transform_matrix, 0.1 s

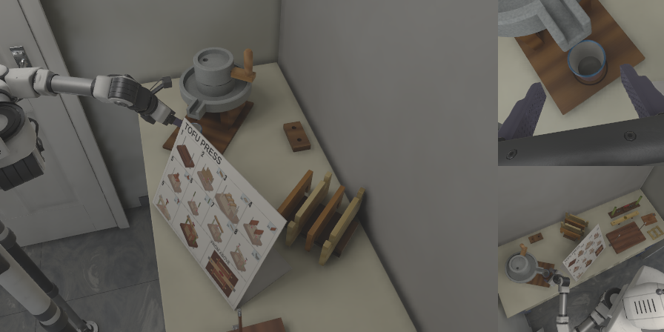R 685 72 163, 61 1 -79, 1 -100 0, 82. Base. Camera 206 -776 1020, 45 48 -75, 73 -68 0
matrix: 0.795 0.009 0.607 0.685 0.005 -1.000 0.008 0.072 0.607 -0.003 -0.795 0.163; gripper: 0.082
base: 0.000 0.000 0.000

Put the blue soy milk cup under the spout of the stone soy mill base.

matrix: 0.796 0.009 0.606 0.683 0.005 -1.000 0.009 0.074 0.606 -0.004 -0.796 0.184
